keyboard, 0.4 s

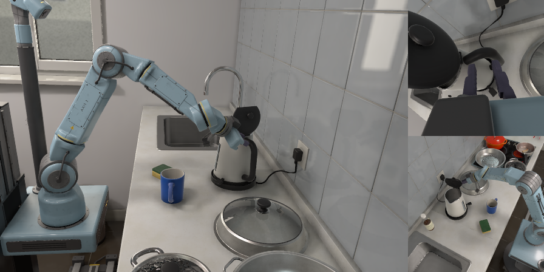R 152 405 1060, 72 52 47, 33 34 -88, 26. Base. Camera 633, 2 36 93, 100 -5 0

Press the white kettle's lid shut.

> d2 r53 w3 k14 q8 j3 x22
